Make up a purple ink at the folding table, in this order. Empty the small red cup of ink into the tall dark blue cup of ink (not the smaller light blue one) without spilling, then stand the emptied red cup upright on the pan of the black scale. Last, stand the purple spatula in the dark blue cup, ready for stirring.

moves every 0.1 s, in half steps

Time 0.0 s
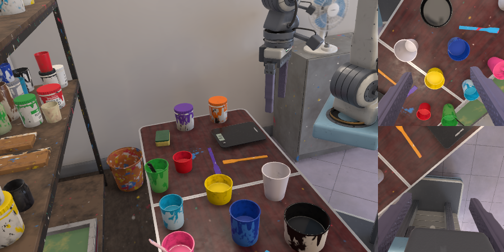C530 R578596539500600500554500584080e648510532 L544590427500600500446500416080e610510455

hold
L497506505498502501500
L493516512496506501500
L482534526488518503500
L472554541481530505500
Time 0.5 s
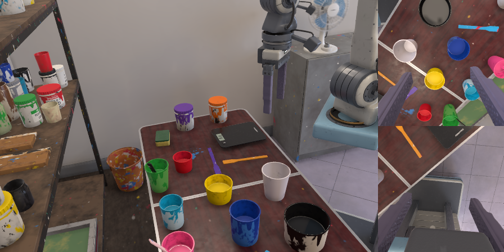C530 R578596539500600500554500584080e648510532 L543592429499600498444498417080e610510455

L460574557471544506500
L449590572463556508500
L442602583458566512500
L437606588454570513500
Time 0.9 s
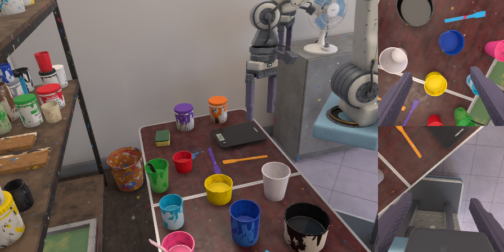C530 R578596539500600500554500584080e648510532 L535605439493598480424482438080e605510453

L436608590454572513500
L434608593454572513500
L435608595456572512500
L436606597456572512500
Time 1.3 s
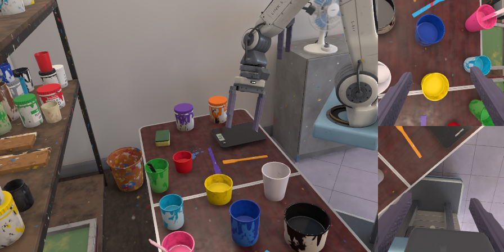C530 R578596539500600500554500584080e648510532 L525622453475588460409465479080e587512460

L434606597456572512500
L432606600456572512500
L430608600456572512500
L431608602456572512500
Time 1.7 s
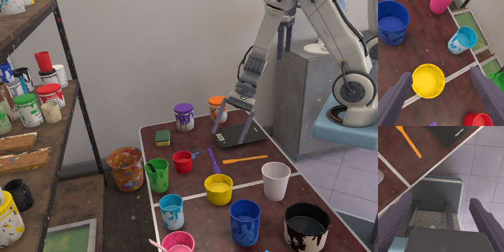C530 R578596539500600500554500584080e648510532 L514640468453575454411461525080e568524480

L431608602454574513500
L431606604454574513500
L431606604454574513500
L432606606454572515500
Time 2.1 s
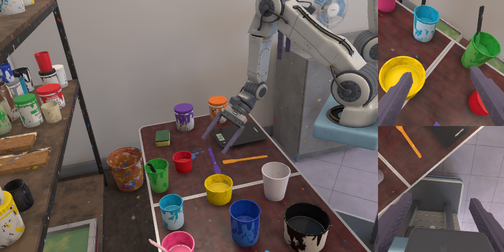C530 R578596539500600500554500584080e648510532 L503657485432561459432468567080e557546501

L432608606454572515500
L434606607454572513500
L439600602456568512500
L447590592461562511500
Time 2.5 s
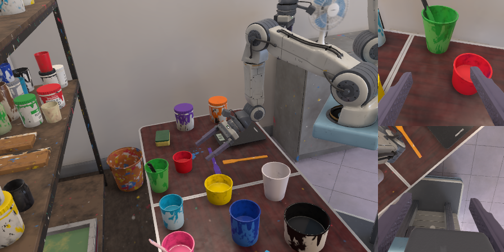C530 R578596539500600500554500584080e648510532 L493674502415547476466486593080e552571512

L456574572470548510500
L467554553479534508500
L478534531487520506500
L488516516
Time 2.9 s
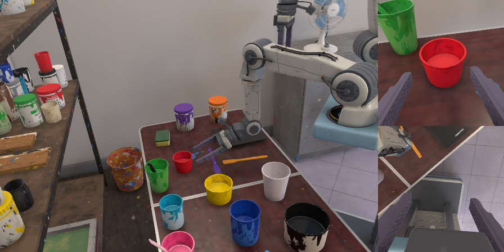C530 R578596539500600500554500584080e648510532 L487685512409541489488499599080e550585514

hold
hold
hold
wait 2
L491502498
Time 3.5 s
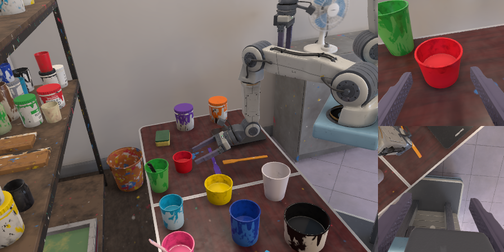C530 R578596539500600500554500584080e648510532 L487685513409540491490500599080e550587513

L482508497
L463516494
L450524491
L437528490
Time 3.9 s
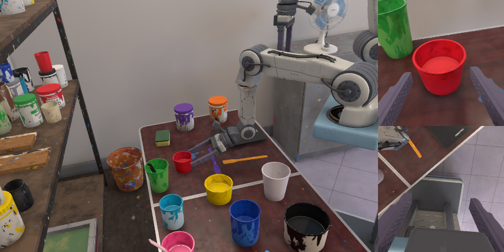C530 R578596539500600500554500584080e648510532 L481688512409540490489500599080e547589511

L435530491
L440528494
L447524496
L457518495
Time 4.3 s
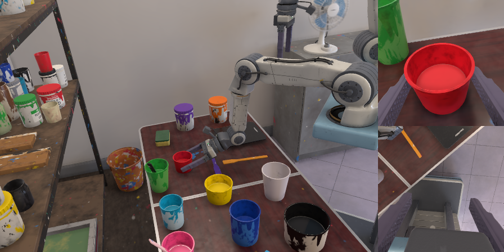C530 R578596539500600500554500584080e648510532 L471692511409540490489500599080e543595506

L468512496
hold
L492504500
hold
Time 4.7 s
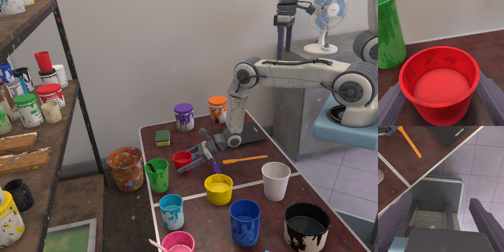C530 R578596539500600500554500584080e648510532 L468694510409540490490500599080e541597504

hold
hold
hold
L500500500500500500497
hold
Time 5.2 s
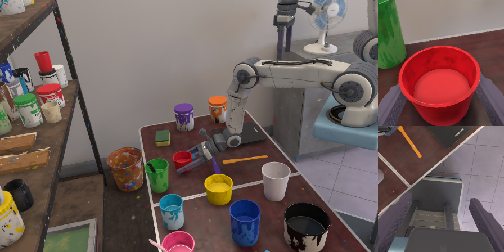C530 R578596539500600500554500584080e648510532 L468694510409540491490500599077e541597504

L500498500500500500497
hold
L500498500500500500497
L500500500
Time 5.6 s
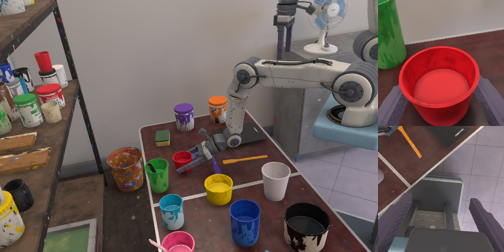C530 R578596539500600500554500584080e648510532 L468694510409540490490500599071e541597504

L500500500500500500497
hold
L500496500500500500497
L500490500500500500497
L500474500500500500497
L500454500500500500497
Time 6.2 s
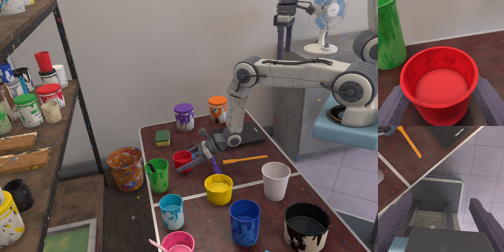C530 R578596539500600500554500584080e648510532 L468693510409540491490500599070e541596504

L500440500500500500497
L500432500500500500497
L500438500500500500497
L500452500500500500497
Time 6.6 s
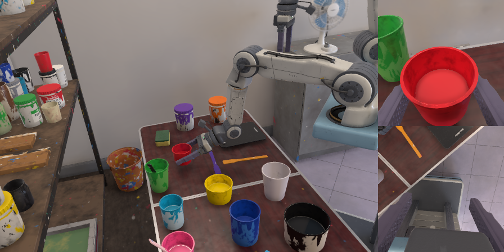C530 R578596539500600500554500584080e648510532 L468683510409540491490500599070e541586504

L500470500500498500497
L500484500500498500497
L500492500500500500497
L500498500500500500497
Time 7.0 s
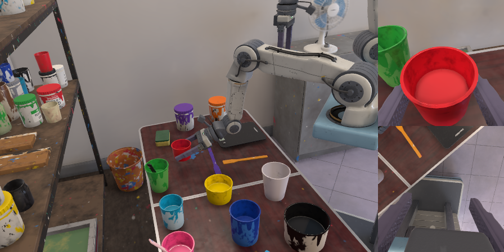C530 R578596539500600500554500584080e648510532 L468679510409541490489500599070e541582504

L500500500500500500497
L500500500500500500497
L501498498500500500497
L504496491500498500497
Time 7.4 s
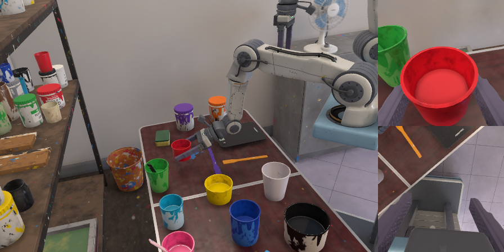C530 R578596539500600500554500584080e648510532 L468679510409541490489500599070e541582504

L507490481500496500497
L513484465500490500497
L520476447500482500497
L528468422500474500497
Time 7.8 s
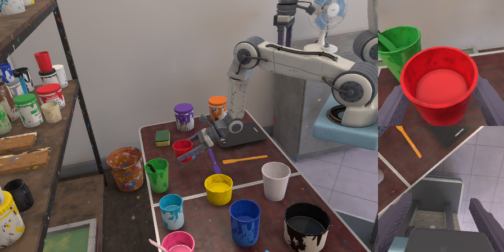C530 R578596539500600500554500584080e648510532 L470676504410541485483500599070e541580503

L537462401500466500497
L544458382500460500497
L549458370500454500497
L553460363500452500497
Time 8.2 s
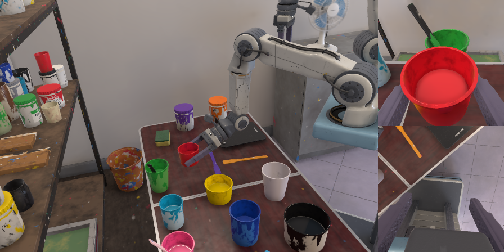C530 R578596539500600500554500584080e648510532 L477670486415541466463500593070e541572501

L555462360500452500497
L556466358498452501500
L556470358498452501500
L558476357498450501500
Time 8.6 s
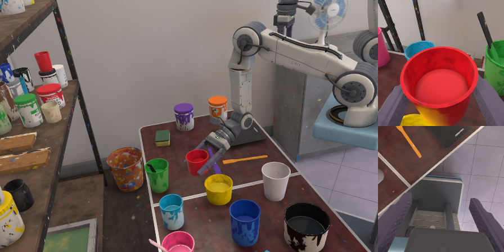C530 R578596539500600500554500584080e648510532 L486665463427541445440500580070e540566495

L559480359500450500500
L560486359500452500500
L561490361500452500500
L558494366500454500500
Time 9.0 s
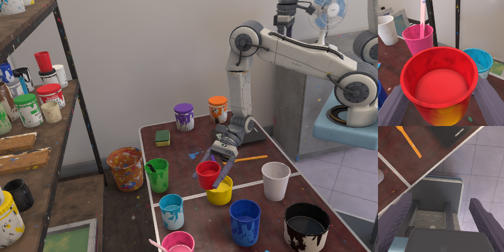C530 R578596539500600500554500584080e648510532 L496662440445541428421500561070e536563486

L555498375500456500500
L549502393500464500500
L540502412498470501500
L530502436498480501500
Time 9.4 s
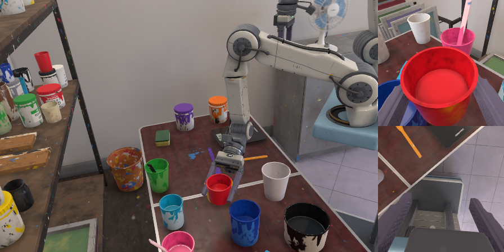C530 R578596539500600500554500584080e648510532 L504663423460541418410500544070e532563476

L519502455500486500500
hold
hold
L501500498500500500497
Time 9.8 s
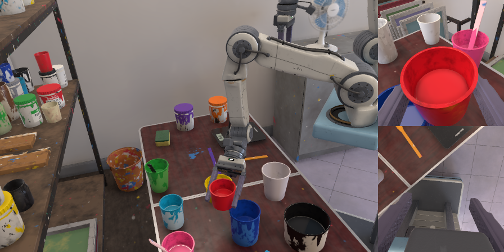C530 R578596539500600500554500584080e648510532 L505663419464541416408500540070e531563472

L500498500500500500497
L500498500500500500497
L500498500500500500497
L500500500500500500497
L500500500500500500497
L500500500500500500497
L500500500500500500497
L500500500500500500497
L500498500500500500497
L500498500500500500497
L500496500502498506497
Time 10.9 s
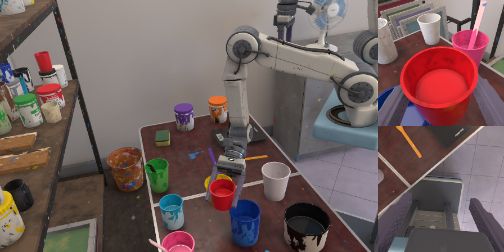C530 R578596539500600500554500584080e648510532 L505663419464541416408500539070e531563472

L498496501506492515497
L498492501512486530497
L496490501519478545497
L498490499521474554497
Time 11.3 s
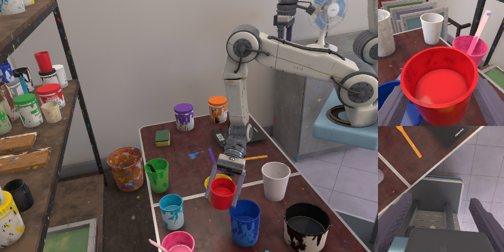C530 R578596539500600500554500584080e648510532 L505662419464541416407486533070e531563472

L496492495523472560497
L498494492523472560497
L499496490520474559500
L502496491519476553500
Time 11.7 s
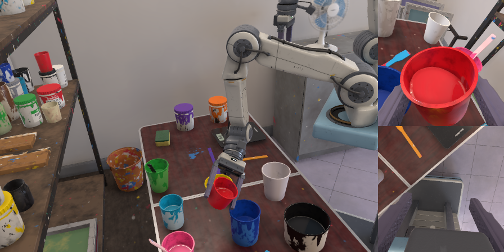C530 R578596539500600500554500584080e648510532 L505661418463539415415449513070e531563471

L502494491517480547500
L502492493516482543500
L504490493516482541500
L506490492514482542500
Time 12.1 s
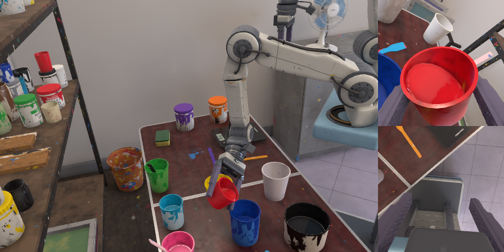C530 R578596539500600500554500584080e648510532 L505660417463537415430429499070e531563471

L506490492514482542500
L508492492514482542500
L509492493514484542500
L510492493514484542500
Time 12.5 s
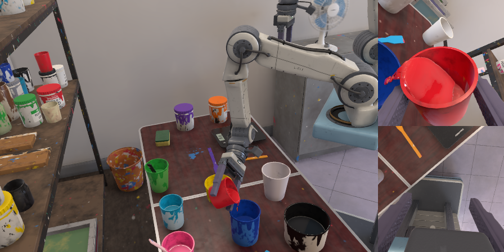C530 R578596539500600500554500584080e648510532 L506658415463535414449415488070e530563470

L510494493514484542500
L512494492514484542500
L513496494514484542500
L515496494514484542500
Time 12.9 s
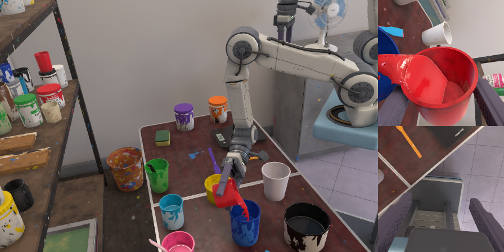C530 R578596539500600500554500584080e648510532 L508658414463532413472407477070e530563470

L515498494514484544497
L515498494514486544497
L517498495514486544497
L517500495515486546497
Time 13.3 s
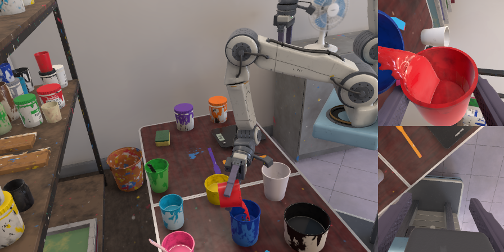C530 R578596539500600500554500584080e648510532 L510657413462530413494405469069e530565470

L520502497517484547497
L522502496519482553497
L522500496518482557497
L524500496518482559497
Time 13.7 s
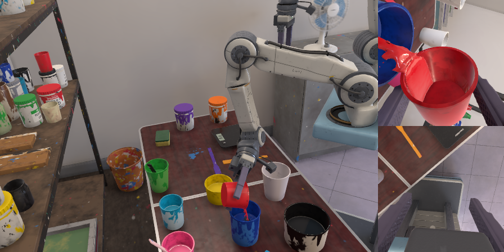C530 R578596539500600500554500584080e648510532 L514658413462527412528413461069e529567471

L522500498517484555497
L518500499515488548497
L513500501512490536497
L506500500506494523497
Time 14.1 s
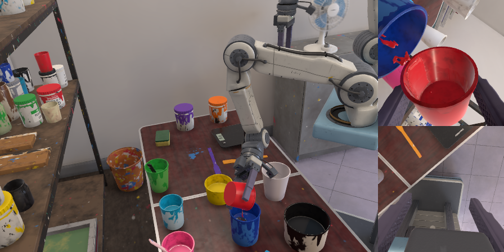C530 R578596539500600500554500584080e648510532 L517658413461525411552426457069e529570472

L504498499503496512497
L502498499501498504497
L500500500500500500497
L500500500500500500497
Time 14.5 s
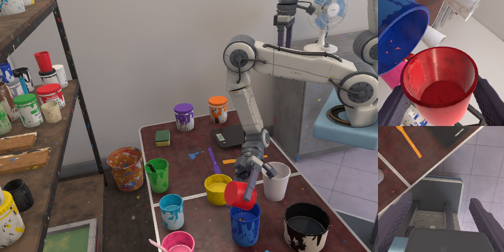C530 R578596539500600500554500584080e648510532 L517658413462524411555428457069e529570473

L500500500500500500497
L500500500500500500497
L500500500500500500497
L500500500500500500497
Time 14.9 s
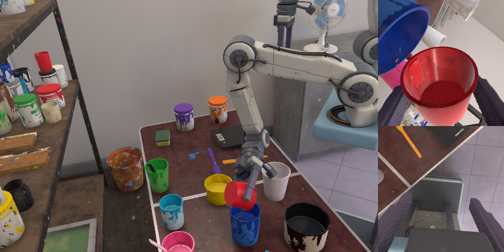C530 R578596539500600500554500584080e648510532 L517658413462524411555428457069e529570473

L500500500500500500497
L500498500500500500497
L500500500500500500497
L500500500500500500497
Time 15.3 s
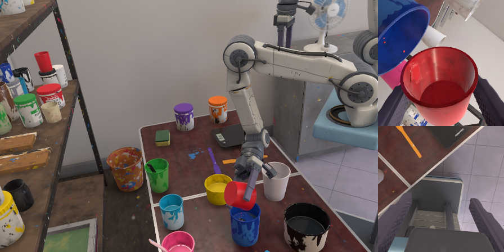C530 R578596539500600500554500584080e648510532 L517658413462524411555429457069e529570473

L500500500500500500497
L500500500500500500497
hold
hold
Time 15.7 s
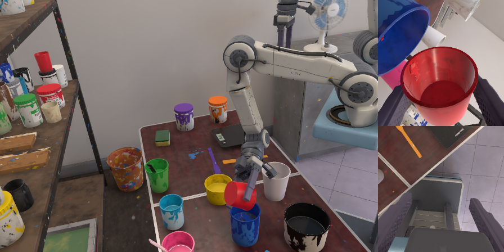C530 R578596539500600500554500584080e648510532 L517658413462524411555429457069e529570473

L498500501497502490500
L494500500494506479500
L485500500487512460497
L478500502482516443497
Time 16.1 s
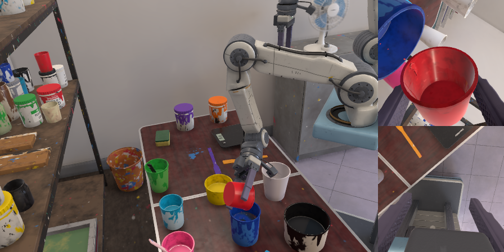C530 R578596539500600500554500584080e648510532 L516658413462526411543420458069e529569472

L472498504476522428500
L469498507473526418500
L467498507472528412497
L467500509471530410500
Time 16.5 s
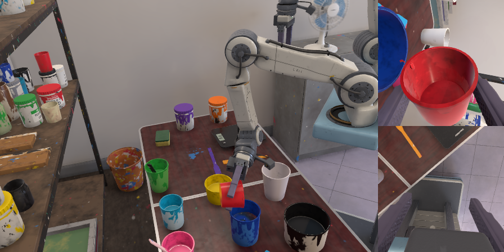C530 R578596539500600500554500584080e648510532 L511658413462530413498405468069e529566471

L470498512472530412497
L478496517475528418500
L492488538489510437500
L508484560505488457497
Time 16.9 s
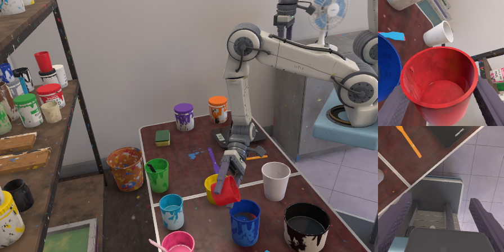C530 R578596539500600500554500584080e648510532 L508657417466536413455413481069e531561471

L525490591519466472497
L536504615527454478497
L541518634532446481497
L547526647534444480497
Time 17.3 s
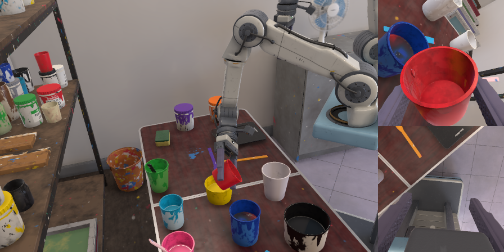C530 R578596539500600500554500584080e648510532 L513657435493551414452422458069e537555480

L550532658536440480497
L552534666537436477497
L554534674539434477497
L555532676539434477497
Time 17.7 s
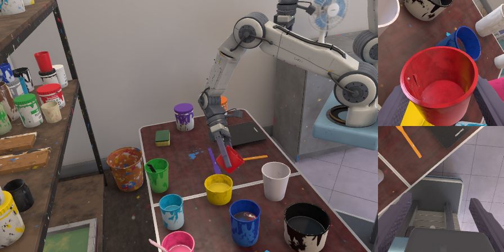C530 R578596539500600500554500584080e648510532 L521662461526566429464439430069e539558487

L554530680539434477497
L552530681539432475497
L552528681539432475497
L550526681539432475497
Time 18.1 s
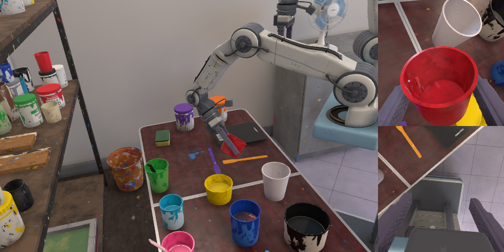C530 R578596539500600500554500584080e648510532 L529667490556572460487460409069e537566491

L548524682537432475497
L546524682537432475497
L544524683537432475497
L543522683539432475497
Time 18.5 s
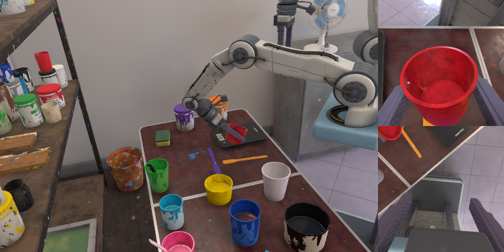C530 R578596539500600500554500584080e648510532 L536670520573568498517479404069e536575494

L541520684539430475497
L538520682537432475500
L535520677535432478500
L531522666533436478500
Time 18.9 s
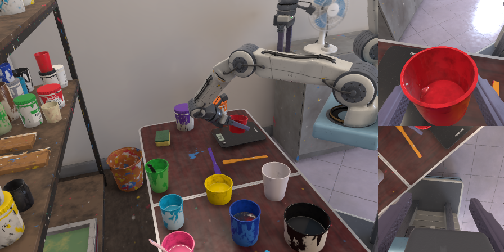C530 R578596539500600500554500584080e648510532 L542673549574555538549494413069e536584497

L527528642530444481500
L520534617524456483500
L515544585517468487500
L510548557510478491500
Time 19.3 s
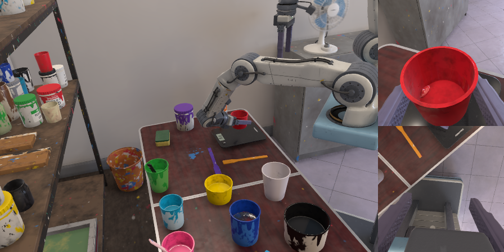C530 R578596539500600500554500584080e648510532 L545678567567543560567500425069e539593502

L507550531
L504546515
L502540506
L502534501
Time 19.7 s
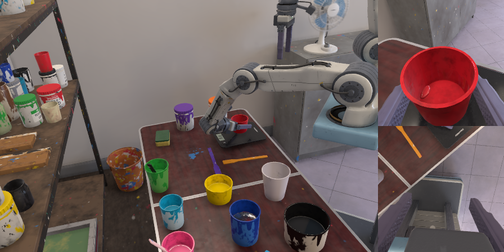C530 R578596539500600500554500584080e648510532 L545686571565541564571500429069e540601503

L502528499
L499520498
L500512500
hold
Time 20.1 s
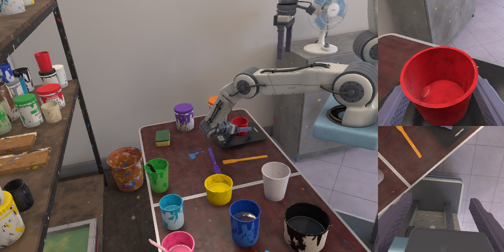C530 R578596539500600500554500584080e648510532 L545689571565541564571500429069e540606502

hold
hold
hold
hold
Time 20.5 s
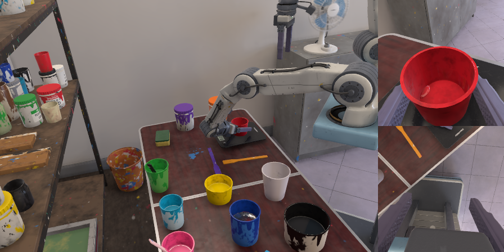C530 R578596539500600500554500584080e648510532 L545689571565541565571500429069e541606502

L500500500500500500511
hold
L500500500
hold
